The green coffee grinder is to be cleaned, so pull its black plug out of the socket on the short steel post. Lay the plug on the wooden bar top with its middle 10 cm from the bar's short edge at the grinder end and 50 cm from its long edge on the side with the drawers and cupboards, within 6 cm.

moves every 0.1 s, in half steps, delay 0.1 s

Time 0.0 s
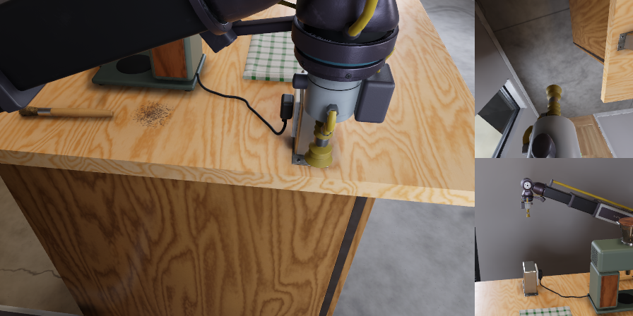C544 R521564311500600500511500599040e498525314

hold
R495506512505502496500
R490518532511504491500
R480532555517506483500
R473544571523510478500
R464554589530512473500
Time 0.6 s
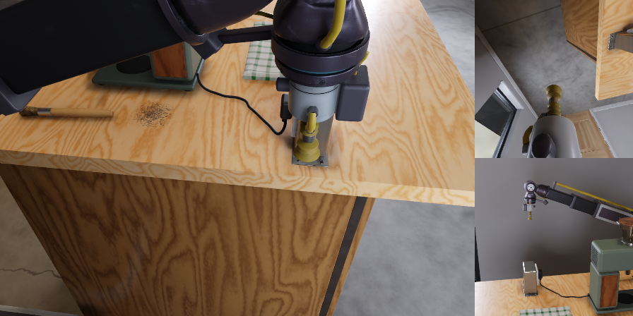C544 R518570320509599510515489598040e490531318

R457558602536514471500
R453562613539516468500
R453562616540518467500
R457560618543518467500
R460560618543518467500
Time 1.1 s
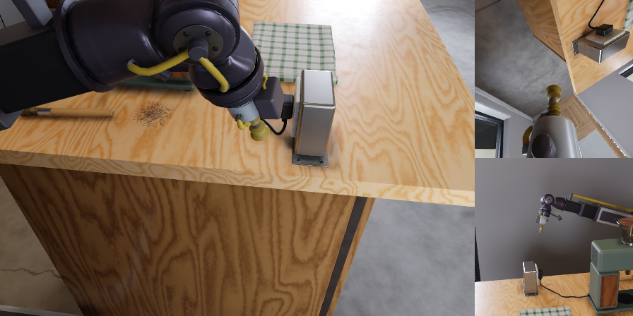C544 R508584347537586536520455587040e466550330

R467558620546518468500
R475558621547520466500
R488556621549522465500
R499552615547524466500
R505548604545528466500
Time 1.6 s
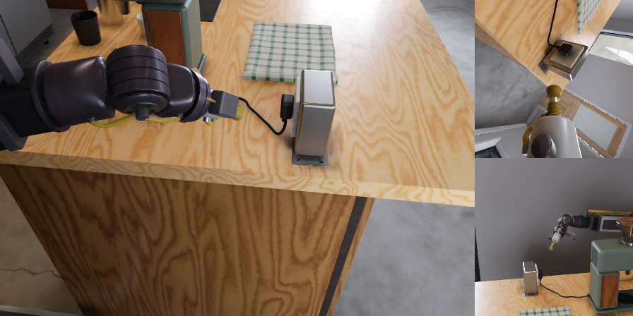C544 R503598375564554554516421560040e447574346

R511544595543530467500
R513538582540534467500
R516532570537538470500
R514526548529536476500
R507514528519526485500
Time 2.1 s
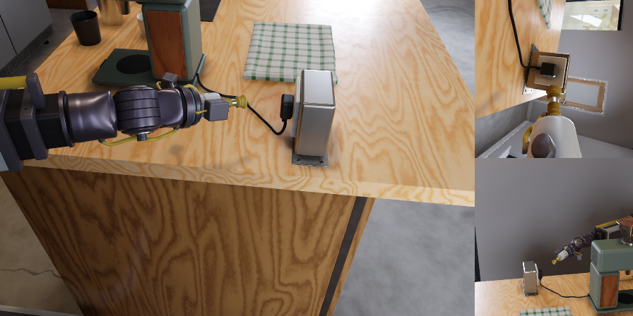C544 R506607394588519544506404529040e440596365

R506506513512518490500
R505504509511516494500
R506506511509516495500
R503506510509516495500
R503504513508516494500
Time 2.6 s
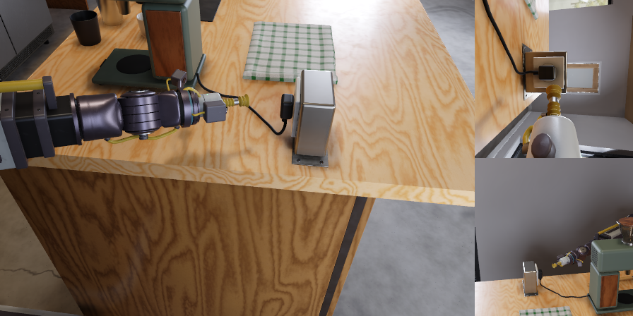C544 R507609397594510532504402519040e438601372

R506504516512526493500
R511506520518540490500
R511510522521548491500
R509510521518546493500
R510508515515538496500
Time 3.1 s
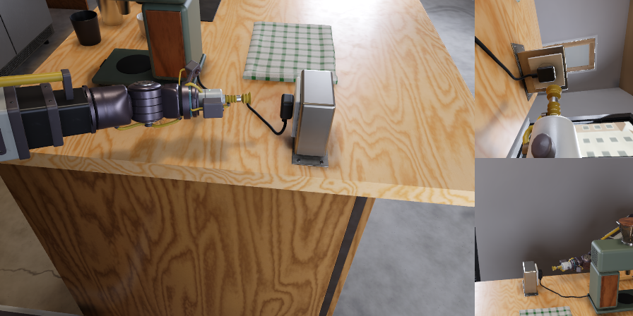C544 R509610402600501503501400506040e439606388

R509506511512530498500
R506506508507520499500
hold
hold
hold
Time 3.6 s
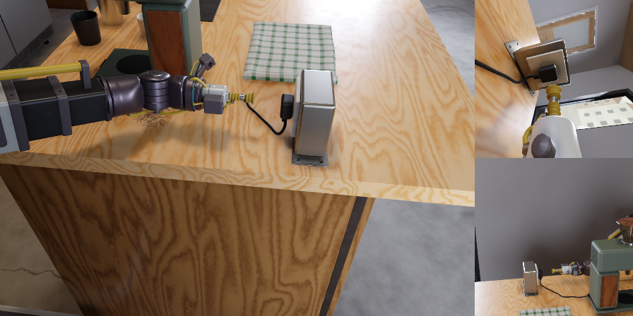C544 R510612403599500488500400500040e441607396

R520506496
R539514494500500500460
R553518492
R551516492
R543510493
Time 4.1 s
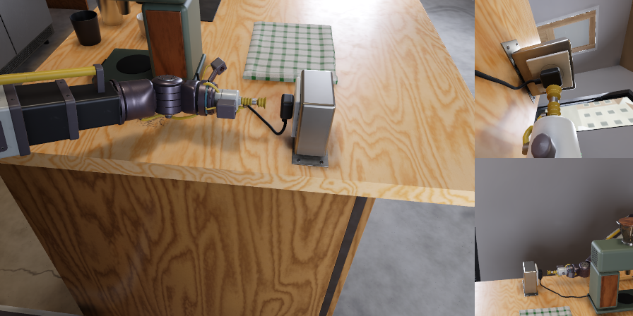C544 R518614402599500488500400500000e449609395

R535506495
R525502495
R517500496
hold
R510500500
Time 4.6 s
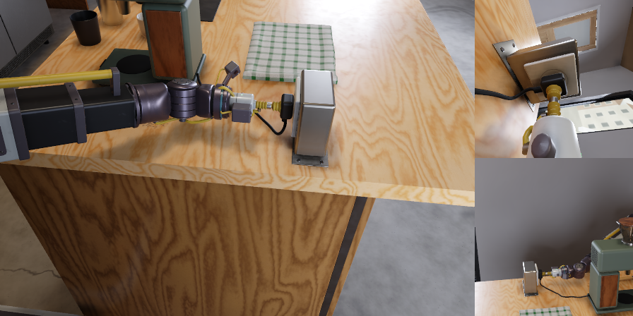C544 R523615401599500488500400500000e454610395

hold
hold
R503500500
R497500500
R491500502
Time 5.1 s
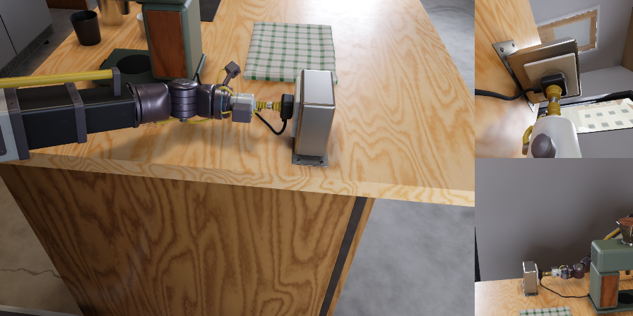C544 R523615401599500488500400500000e454610395

R486500501
R477500501
R467500501
R456498503
R448498506
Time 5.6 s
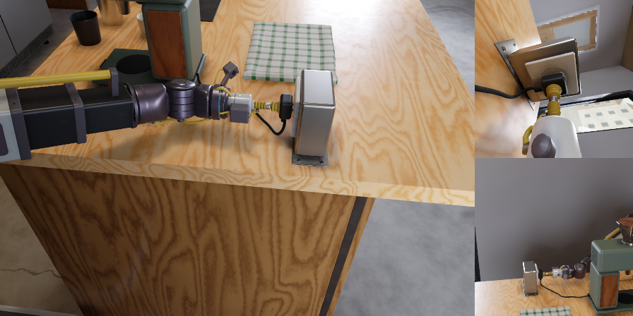C544 R520615402599500488500400500000e451610395

R448498506
R460500505
R477500501
hold
hold
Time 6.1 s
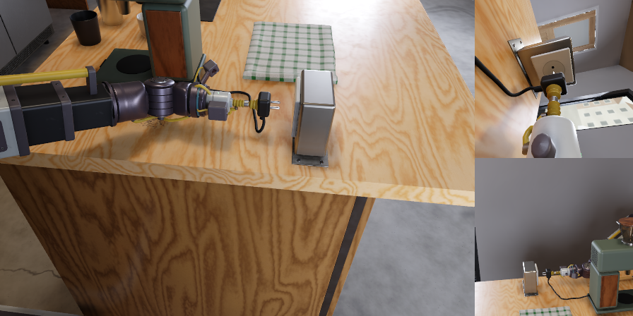C544 R512615403599500488500400500000e443610395

hold
hold
R488500502518504500500
R477500503538508502500
R464500506559512506500
R455502508568514507500
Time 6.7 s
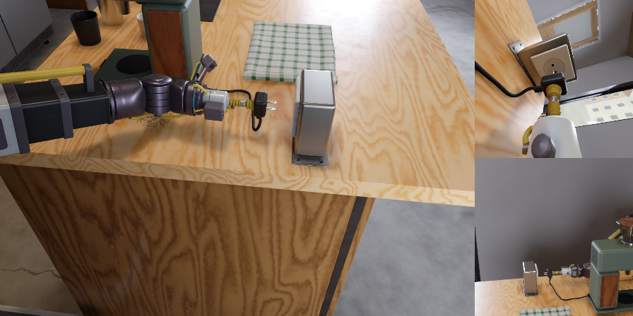C544 R508615403599505484501402479000e440608397

R451502509574516509500
R449504513579516508500
R450506515582516508500
R450512515582518508500
R452516514583518510500
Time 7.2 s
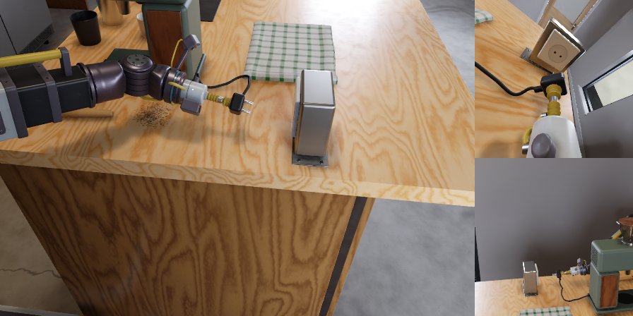C544 R496617406595523480500435424000e431602401

R457518514583516510500
R463524512582516508500
R469528510576516507500
R478532508560514507500
R485532507538508505500
